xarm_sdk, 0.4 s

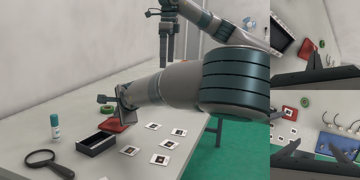R 650 -155 1016, 0 0 -100, 0 -100 0, 128. L 774 89 855, 51 -65 -56, 35 -44 83, 2. Camera 426 851 1207, 33 -90 -29, -94 -34 0
right.set_servo_cartesian([649.7, -155.3, 1016.3, 179.9, 0.1, -0.1])
right.set_gripper_position(850)
left.set_servo_cartesian([774.5, 89.4, 855.1, 124.3, -0.1, 38.4])
left.set_gripper_position(14)

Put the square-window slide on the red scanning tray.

right.set_servo_cartesian([649.6, -155.4, 1016.2, 180.0, 0.0, -0.1])
left.set_servo_cartesian([775.5, 90.6, 844.1, 124.2, -0.1, 38.5])
left.set_gripper_position(2)
